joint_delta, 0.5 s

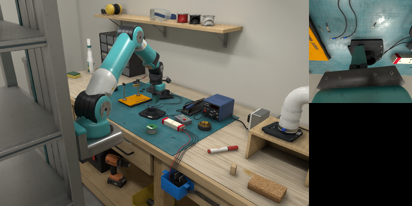R joints -20 46 90 0 44 8, 717 82 965, 0 0 -100, 22 -98 0, 0. Torso joints 736. Camera -213 -917 1537, 62 68 -39, 73 -68 0

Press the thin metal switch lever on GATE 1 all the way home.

R500524501500476495501
